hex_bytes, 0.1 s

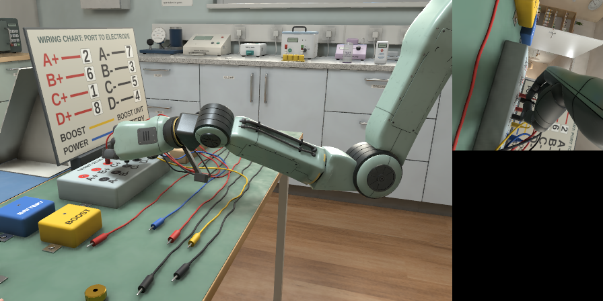R -231 286 864, -44 41 80, -89 -11 -44, 0, tips 22 43 129, 24 68 131, 8 54 76, -14 51 68. Base. Camera 1084, 0 30 95, 100 -1 0

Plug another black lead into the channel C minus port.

80F7F9807800800800FFF80B81A7F280C7E67E6800800800800800800800800800
